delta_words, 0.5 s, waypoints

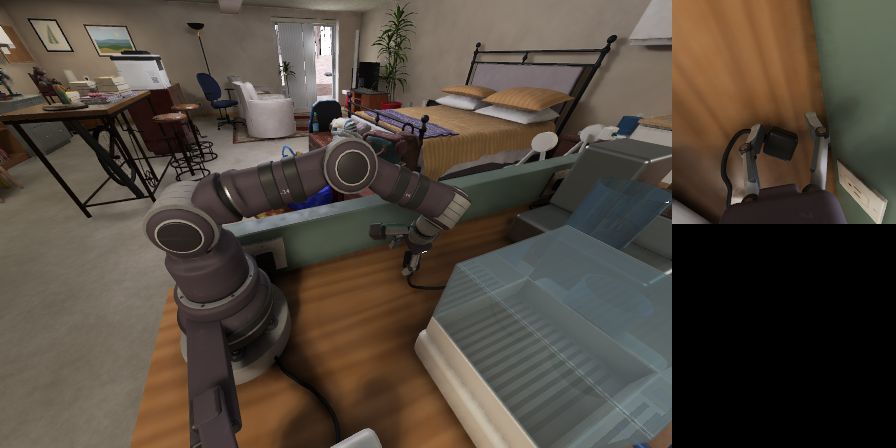R 145 360 357, -9 93 37, -31 -38 87, 52. Camera 401, 0 60 80, 100 0 0

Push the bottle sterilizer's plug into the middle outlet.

R left 2 down 2 away 9 tipnear 10 cw 22 tipright 3 open 2
